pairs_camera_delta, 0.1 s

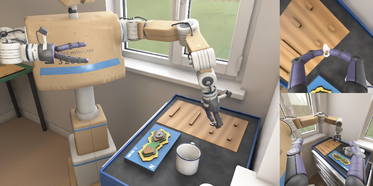R -203 -148 791, 97 -6 25, 24 54 -80, 126, tips 0 -74 146, 0 74 147. L 313 130 929, 29 81 51, 20 47 -86, 14, tips 0 16 131, 0 -15 131. Base. Camera 649, 0 -87 -49

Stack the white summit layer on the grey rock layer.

R: position x=-1 y=+0 z=+0 | L: position x=-61 y=+1 z=-5 rotation rx=+0.5 ry=-15.1 rz=-7.8 grip=-14 thumb thumb_x=+0 thumb_y=-13 thumb_z=-8 index index_x=+0 index_y=+20 index_z=-12 | base forward=+0 left=+0 turn_left=+0.0
